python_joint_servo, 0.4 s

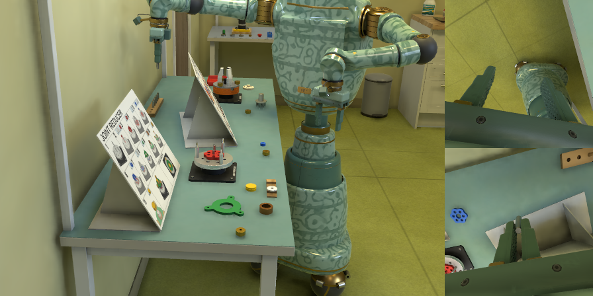R joints 106 55 -94 73 -129 118 -143, 540 -431 1108, 2 -6 -100, -86 -51 1, 9. L joints 87 48 -92 103 113 -99 76, 467 236 965, 0 0 -100, -17 -99 0, 66. Torso joints 368. Base. Camera 2035 841 1538, -78 -51 -37, -55 83 2
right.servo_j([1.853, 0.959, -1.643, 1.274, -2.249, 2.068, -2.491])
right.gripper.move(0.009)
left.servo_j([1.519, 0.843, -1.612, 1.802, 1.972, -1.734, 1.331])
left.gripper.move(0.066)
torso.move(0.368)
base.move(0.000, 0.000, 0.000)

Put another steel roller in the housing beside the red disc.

right.servo_j([1.853, 0.961, -1.643, 1.275, -2.249, 2.068, -2.491])
right.gripper.move(0.000)
left.servo_j([1.520, 0.843, -1.613, 1.804, 1.972, -1.735, 1.334])
base.move(0.045, 0.030, 0.000)
